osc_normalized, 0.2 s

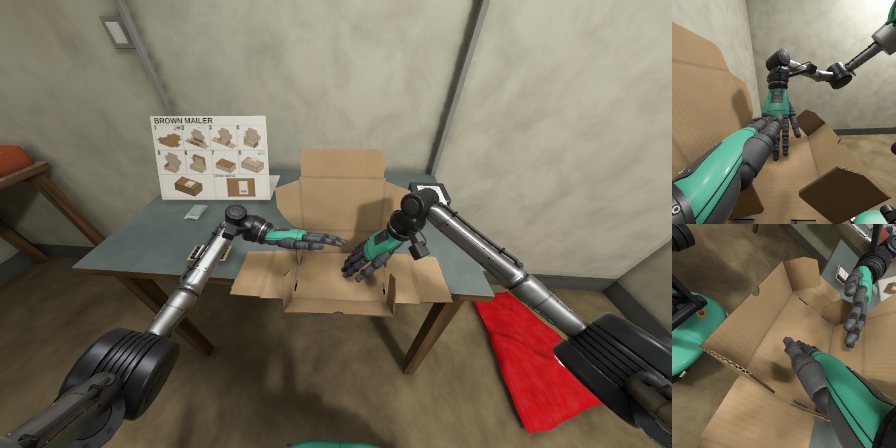R 500 -103 823, -1 -31 -95, 8 95 -31, 30, tips 56 104 74, 27 144 97, 4 153 102, -18 145 97, -40 123 85. L 489 87 846, -47 -50 -73, -32 87 -38, 30, tips 55 -104 75, 26 -144 97, 4 -153 101, -18 -145 97, -39 -121 88. Base. Camera 143 4 1299, 75 4 -66, 4 -100 -1

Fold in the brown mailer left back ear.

[0.000, 0.000, 0.000, 0.000, 0.000, 0.000, 0.69, 0.000, 0.000, 0.000, 0.000, 0.000, 0.000, 0.000, 0.000, 0.000, 0.000, 0.000, 0.000, 0.000, 0.000, 0.000, -0.066, 0.009, -0.054, 0.006, -0.062, -0.050, 0.37, 0.000, 0.000, 0.000, 0.000, 0.000, 0.000, 0.000, 0.000, 0.000, 0.000, 0.000, 0.000, 0.000, 0.000, 0.000, 0.000, 0.000, 0.000]
